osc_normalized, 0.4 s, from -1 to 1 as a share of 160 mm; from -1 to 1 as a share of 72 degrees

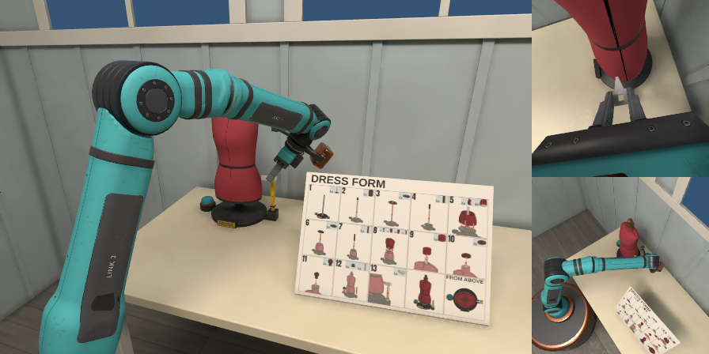R 624 -448 167, 25 51 -82, 90 -44 0, 23. Base. Camera -418 -327 582, 92 -9 -37, -10 -99 -2

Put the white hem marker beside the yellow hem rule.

[0.054, -0.014, -0.032, 0.000, 0.000, 0.000, 0.77, 0.000, 0.000, 0.000]
